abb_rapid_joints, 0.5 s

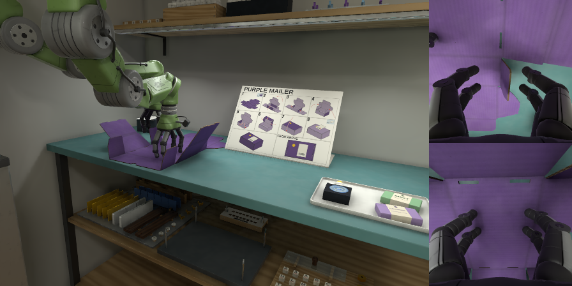R joints -15 -4 39 61 40 -118 -128, 488 -88 17, 0 0 -100, -100 -6 0, 82, tips 19 -48 147, 18 50 146, -18 50 146, -18 -46 146. L joints -14 23 31 40 38 -114 -35, 594 74 62, 0 0 -100, -6 100 0, 74, tips 19 45 146, 18 -45 146, -18 -45 146, -18 45 147. Torso joints 831. Base. Camera -308 -733 320, 84 47 -25, 50 -87 3
T_ROB_R: MoveAbsJ [-15.1,-4.1,39.4,60.7,39.8,-118.0,-128.4], vmax, fine, tool0;
T_ROB_R: g_MoveTo 81.9;
T_ROB_R: Set_thumb [18.6,-48.0,146.6];
T_ROB_R: Set_index [18.4,49.9,146.0];
T_ROB_R: Set_middle [-18.4,50.1,146.1];
T_ROB_R: Set_ring [-18.4,-45.7,146.2];
T_ROB_L: MoveAbsJ [-13.5,22.5,31.3,39.5,37.8,-114.4,-35.3], vmax, fine, tool0;
T_ROB_L: g_MoveTo 74.4;
T_ROB_L: Set_thumb [18.8,45.0,146.4];
T_ROB_L: Set_index [18.4,-45.4,146.4];
T_ROB_L: Set_middle [-18.4,-45.5,146.4];
T_ROB_L: Set_ring [-18.4,44.9,146.7];
Set_torso [830.7];
Set_base [0.0,0.0,0.0];

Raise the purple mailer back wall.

T_ROB_R: MoveAbsJ [-15.2,-4.0,38.4,60.5,38.8,-116.5,-128.9], vmax, fine, tool0;
T_ROB_R: g_MoveTo 77.9;
T_ROB_R: Set_thumb [18.6,-47.9,146.6];
T_ROB_R: Set_index [18.4,45.9,147.1];
T_ROB_R: Set_middle [-18.4,44.6,147.3];
T_ROB_R: Set_ring [-18.4,-51.1,147.4];
T_ROB_L: MoveAbsJ [-13.5,23.0,31.1,39.2,37.8,-114.3,-35.4], vmax, fine, tool0;
T_ROB_L: g_MoveTo 62.7;
T_ROB_L: Set_thumb [18.8,41.0,146.4];
T_ROB_L: Set_index [18.4,-37.5,146.4];
T_ROB_L: Set_middle [-18.4,-21.8,145.9];
T_ROB_L: Set_ring [-18.4,21.2,146.2];
